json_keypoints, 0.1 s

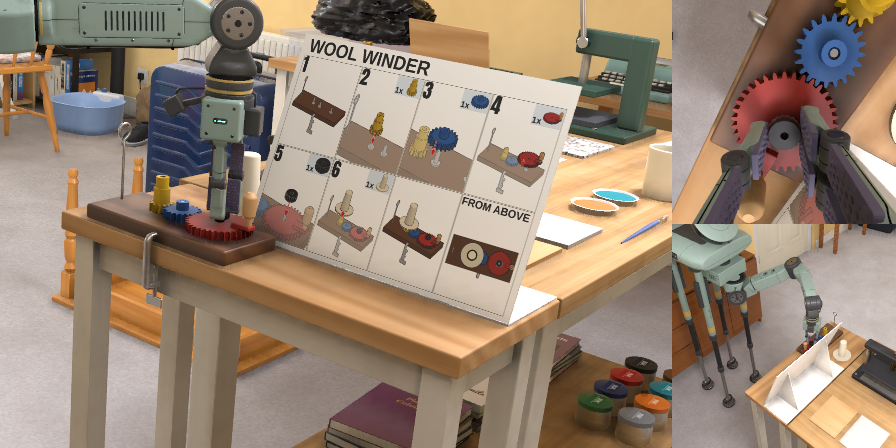R 753 3 65, 0 0 -100, 90 43 0, 25. Base. Camera -335 -820 467, 82 48 -29, 53 -84 10
{"arm": {"points": [752.8, 3.3, 185.2, 732.6, -6.6, 65.2, 773.1, 12.9, 65.2]}, "base": [0.0, 0.0, 0.000]}

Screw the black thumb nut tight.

{"arm": {"points": [753.4, 3.4, 185.2, 744.3, -0.6, 65.2, 762.7, 7.2, 65.2]}, "base": [0.1, -0.2, 0.000]}
